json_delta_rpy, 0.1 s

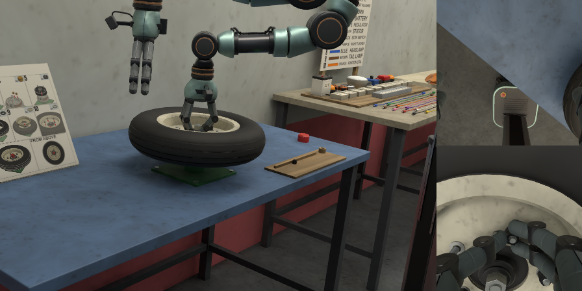R 517 -215 134, 0 0 -100, 95 32 0, 1, tips 0 -10 144, 12 7 145, -12 9 146. L 638 90 314, 0 0 -100, 0 -100 0, 126, tips 0 75 145, 12 -74 147, -12 -74 147. Base. Camera 506 1303 528, -3 -96 -27, -100 1 9

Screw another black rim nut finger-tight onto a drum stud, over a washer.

{"right": {"position": {"x": 0.6, "y": 0.7, "z": -0.1}, "rotation": {"roll": -0.1, "pitch": 0.0, "yaw": -11.9}, "grip": 0.00}}
